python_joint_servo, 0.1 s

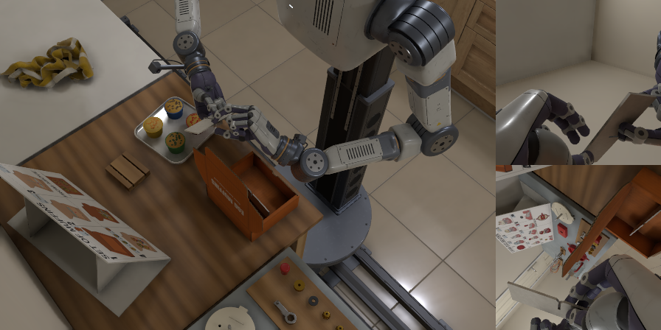R joints 2 58 -49 122 139 -17 68, 363 -55 1093, 22 86 46, 24 41 -88, 0, tips 15 41 125, 24 54 125, 6 54 126, -10 43 56, -22 42 51. L joints -18 12 -16 119 120 -44 -135, 387 -7 1125, 71 -69 -17, 24 46 -85, 15, tips 15 -32 124, 24 -63 126, 6 -61 125, -10 -40 66, -22 -39 60. Torso joints 876. Base. Camera 830 613 2164, -34 -41 -85, -76 65 0
right.servo_j([0.041, 1.007, -0.850, 2.133, 2.431, -0.295, 1.187])
right.gripper.move(0.000)
right.move_thumb(0.015, 0.041, 0.125)
right.move_index(0.024, 0.054, 0.125)
right.move_middle(0.006, 0.054, 0.126)
right.move_ring(-0.010, 0.043, 0.056)
right.move_little(-0.022, 0.042, 0.051)
left.servo_j([-0.318, 0.215, -0.287, 2.076, 2.099, -0.760, -2.349])
left.gripper.move(0.015)
left.move_thumb(0.015, -0.032, 0.124)
left.move_index(0.024, -0.063, 0.126)
left.move_middle(0.006, -0.061, 0.125)
left.move_ring(-0.010, -0.040, 0.066)
left.move_little(-0.022, -0.039, 0.060)
torso.move(0.876)
base.move(0.000, 0.000, 0.000)

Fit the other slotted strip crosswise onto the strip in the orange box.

right.servo_j([0.039, 1.005, -0.850, 2.132, 2.430, -0.295, 1.184])
right.move_thumb(0.015, 0.053, 0.121)
right.move_index(0.023, 0.050, 0.124)
right.move_middle(0.006, 0.049, 0.123)
right.move_little(-0.021, 0.042, 0.051)
left.servo_j([-0.253, 0.212, -0.337, 2.025, 2.096, -0.722, -2.352])
left.gripper.move(0.014)
left.move_thumb(0.015, -0.033, 0.124)
left.move_index(0.024, -0.061, 0.126)
left.move_middle(0.007, -0.062, 0.125)
left.move_ring(-0.010, -0.040, 0.065)
left.move_little(-0.021, -0.039, 0.060)
torso.move(0.877)
